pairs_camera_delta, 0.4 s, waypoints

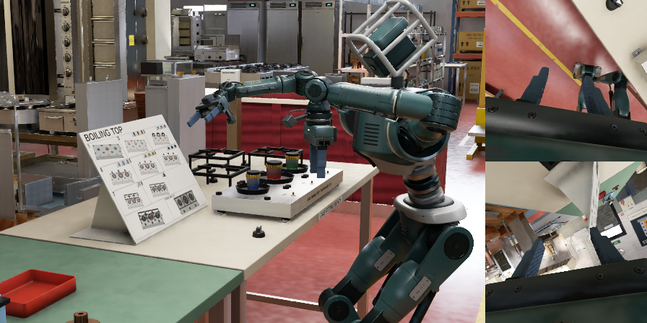R -151 -141 2421, -45 55 -70, 77 -15 -62, 71. L 191 24 1780, 0 98 19, -18 -18 97, 53. Base. Camera 1362, 0 -98 -18

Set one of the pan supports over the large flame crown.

R: position x=+39 y=-9 z=+95 rotation rx=+25.3 ry=-4.4 rz=-6.7 | L: position x=+0 y=+0 z=+0
